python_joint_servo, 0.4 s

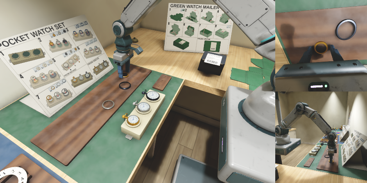R joints 16 51 4 85 -4 44 -6, 636 -132 27, 1 1 -100, 6 100 1, 55. Torso joints 576. Base. Camera 301 467 468, 31 -71 -64, -91 -41 2
arm.servo_j([0.278, 0.891, 0.078, 1.482, -0.078, 0.766, -0.110])
arm.gripper.move(0.055)
torso.move(0.576)
base.move(0.000, 0.000, 0.000)

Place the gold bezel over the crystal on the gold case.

arm.servo_j([0.278, 0.900, 0.077, 1.483, -0.079, 0.755, -0.110])
base.move(0.000, 0.000, -0.001)
